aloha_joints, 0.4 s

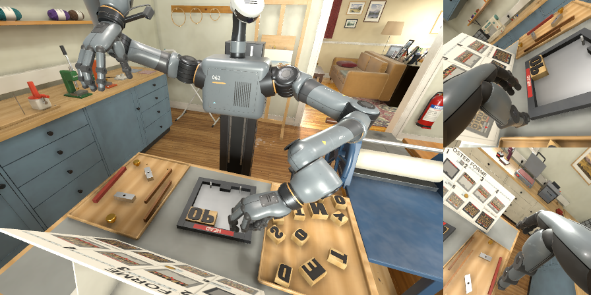R joints 86 91 -46 103 -88 89 -145, 508 -232 393, 0 0 -100, 100 0 0, 96, tips 17 -13 122, 29 106 123, 6 107 125, -18 107 121. L joints 50 68 -48 98 110 -52 -42, 607 182 75, 6 -16 -98, -35 92 -18, 48, tips 16 -14 124, 26 -79 124, 6 -79 125, -13 -40 67. Torso joints 648. Base. Camera 945 201 538, -80 -23 -55, -29 96 2
[0.866, 1.184, -0.843, 1.708, 1.918, -0.906, -0.737, 0.50, 0.016, -0.014, 0.124, 0.026, -0.079, 0.124, 0.006, -0.079, 0.125, -0.013, -0.040, 0.067, 1.506, 1.583, -0.809, 1.790, -1.529, 1.561, -2.525, 1.00, 0.017, -0.013, 0.122, 0.029, 0.106, 0.123, 0.006, 0.107, 0.125, -0.018, 0.107, 0.121, 0.648, 0.000, 0.000, 0.000]

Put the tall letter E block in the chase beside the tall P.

[0.863, 1.288, -0.859, 1.613, 1.867, -0.910, -0.616, 0.50, 0.016, -0.014, 0.124, 0.026, -0.078, 0.124, 0.006, -0.078, 0.124, -0.013, -0.040, 0.067, 1.503, 1.585, -0.809, 1.793, -1.530, 1.558, -2.525, 1.00, 0.017, -0.013, 0.122, 0.029, 0.106, 0.124, 0.006, 0.107, 0.125, -0.018, 0.107, 0.121, 0.649, 0.000, 0.000, 0.000]
